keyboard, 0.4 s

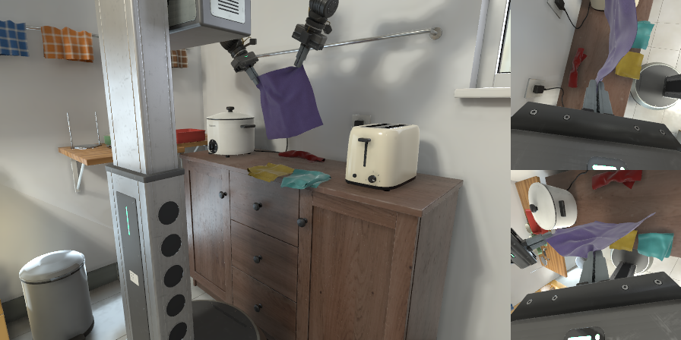R 161 -131 1185, -33 86 39, 76 49 -43, 2. L 8 -76 1334, 54 84 -12, -65 32 -69, 2. Base. Camera 1080, 0 23 97, 100 1 0

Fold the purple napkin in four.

R> a16 f15 w16 i4 e5 j6 x2 L> a15 r4 w28 i10 q3 j4 z2
